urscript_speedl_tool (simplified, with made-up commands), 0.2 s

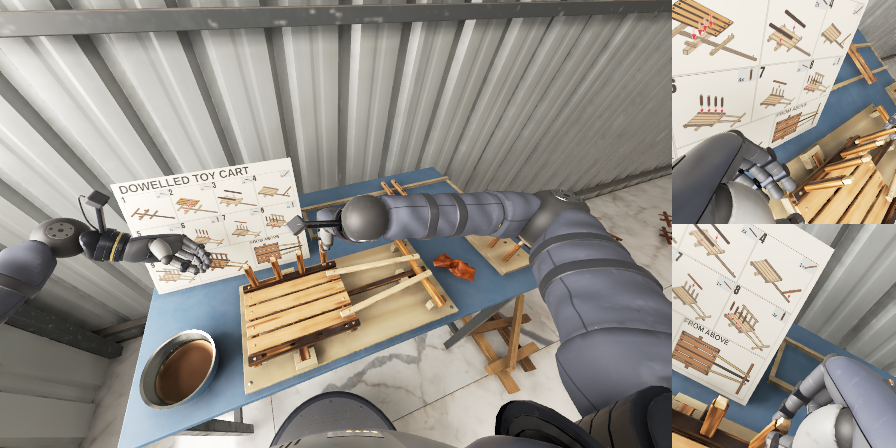R -32 428 338, -18 98 -1, -26 -4 97, 0, tips 14 35 124, 16 55 126, 6 45 63, -10 43 56, -22 42 51. L -305 428 279, 82 41 -40, -19 -47 -86, 20, tips 15 -29 124, 21 -64 126, 4 -64 125, -12 -65 122, -28 -67 110. Base. Camera 581, 0 73 69, 100 0 0

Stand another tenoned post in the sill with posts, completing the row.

right: speedl(in_tool([0.001, -0.002, 0.020, 0.00, 0.00, 0.00]), a=5)
right: rq_move(255)
right: set_thumb([0.000, 0.000, 0.000])
right: set_index([0.000, 0.000, 0.000])
right: set_middle([0.000, 0.000, 0.000])
right: set_ring([0.000, 0.000, 0.000])
right: set_little([0.000, 0.000, 0.000])
left: speedl(in_tool([0.000, 0.000, 0.000, 0.00, 0.00, 0.00]), a=5)
left: rq_move(202)
left: set_thumb([0.000, 0.000, 0.000])
left: set_index([0.000, 0.000, 0.000])
left: set_middle([0.000, 0.000, 0.000])
left: set_ring([0.000, 0.000, 0.000])
left: set_little([0.000, 0.000, 0.000])
set_base([0.000, 0.000, 0.00])
